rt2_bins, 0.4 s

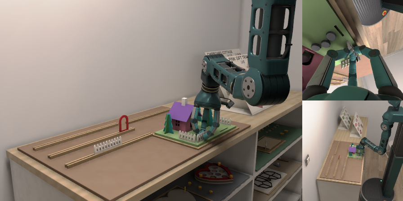R 308 -153 842, 0 31 -95, -39 87 29, 0, tips 0 -7 152, 10 6 152, -6 3 151. Base. Camera -107 744 1193, 56 -80 -23, -82 -57 -1

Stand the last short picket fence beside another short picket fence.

0 128 128 128 128 128 128 224 128 107 136 150 140 139 106 141 139 128 128 128
